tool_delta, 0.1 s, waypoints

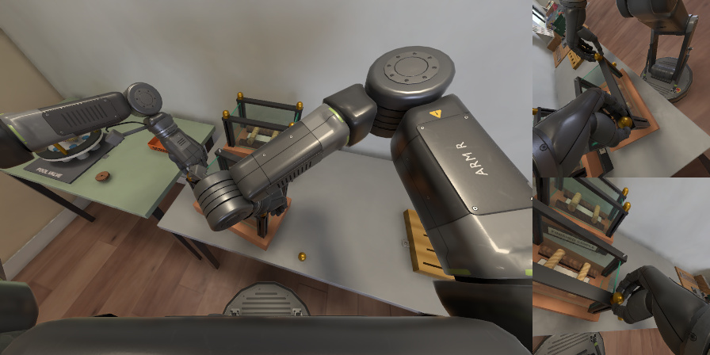R -10 437 235, 0 100 -1, 63 1 77, 19, tips 16 31 124, 21 67 126, 3 63 125, -12 58 122, -27 61 109. L -231 435 356, -15 99 8, -88 -17 45, 19, tips 15 -30 124, 22 -64 126, 3 -63 126, -12 -57 122, -27 -58 109. Base. Head 0 51. Camera 655, 0 79 62, 100 0 0

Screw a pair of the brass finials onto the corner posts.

R499502497499500445504t500498500i500503500m500502500r500504500l500504500 L500500499500510446505t501503500i500497500m500497500r500496500l500496500 B500500500 E500500
